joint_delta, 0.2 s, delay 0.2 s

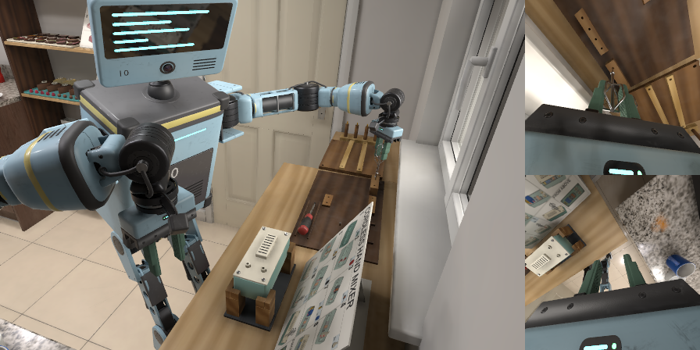R joints 137 51 -102 97 112 -100 46, 462 -293 323, 1 1 -100, 0 -100 -1, 39. L joints 108 73 -85 63 -93 97 -123, 451 643 179, 0 0 -100, -92 39 0, 24. Torso joints 484. Base. Camera 880 -534 760, -56 66 -50, 75 66 2

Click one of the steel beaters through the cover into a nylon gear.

L515507525640513546634476 B500500500
